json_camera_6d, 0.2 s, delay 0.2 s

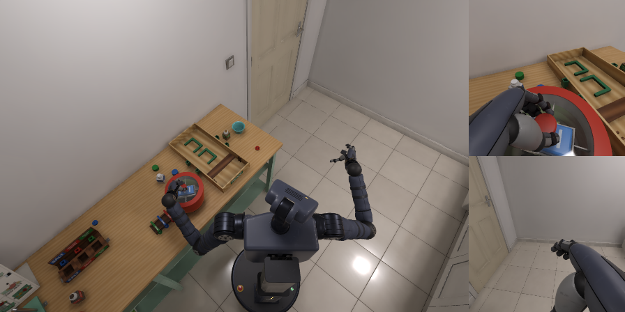R 628 -16 1488, -32 -5 95, 75 -62 22, 96, tips 15 -26 115, 21 120 115, 4 120 117, -12 120 113, -28 117 92. L -300 184 1479, 49 15 86, 66 58 -48, 29, tips 15 -28 127, 25 -69 126, 1 -74 126, -11 -87 120, -27 -88 109. Base. Camera 1501, -5 -55 -84
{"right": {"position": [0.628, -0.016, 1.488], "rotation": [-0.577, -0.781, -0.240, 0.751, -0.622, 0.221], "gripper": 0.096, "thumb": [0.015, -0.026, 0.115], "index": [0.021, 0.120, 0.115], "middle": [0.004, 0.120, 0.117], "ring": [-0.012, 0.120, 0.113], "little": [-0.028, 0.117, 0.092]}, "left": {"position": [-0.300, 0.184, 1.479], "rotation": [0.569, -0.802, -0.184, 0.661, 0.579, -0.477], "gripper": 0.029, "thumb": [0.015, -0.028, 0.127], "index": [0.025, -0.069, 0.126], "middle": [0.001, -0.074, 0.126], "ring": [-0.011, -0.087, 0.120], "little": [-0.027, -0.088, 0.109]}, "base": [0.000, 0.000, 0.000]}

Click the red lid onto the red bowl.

{"right": {"position": [0.629, -0.015, 1.489], "rotation": [-0.576, -0.781, -0.241, 0.751, -0.622, 0.222], "gripper": 0.096, "thumb": [0.015, -0.026, 0.115], "index": [0.021, 0.119, 0.116], "middle": [0.004, 0.120, 0.117], "ring": [-0.013, 0.120, 0.113], "little": [-0.028, 0.117, 0.092]}, "left": {"position": [-0.299, 0.183, 1.478], "rotation": [0.564, -0.803, -0.194, 0.656, 0.578, -0.485], "gripper": 0.038, "thumb": [0.015, -0.023, 0.127], "index": [0.025, -0.075, 0.126], "middle": [0.001, -0.080, 0.126], "ring": [-0.011, -0.093, 0.120], "little": [-0.027, -0.094, 0.108]}, "base": [0.000, 0.000, 0.000]}
